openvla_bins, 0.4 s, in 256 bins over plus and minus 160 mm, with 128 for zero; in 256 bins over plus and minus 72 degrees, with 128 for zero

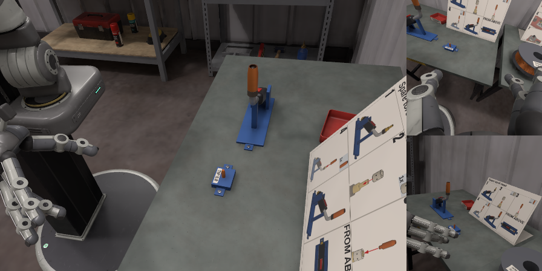R -257 81 592, 88 41 25, -6 61 -79, 143, tips 0 -85 177, 30 124 157, 0 81 179, -30 124 157. Camera 629, -9 -73 -68

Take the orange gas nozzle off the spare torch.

185 79 141 130 118 140 191 128 135 128 128 128 128 128 116 128 128 128 128
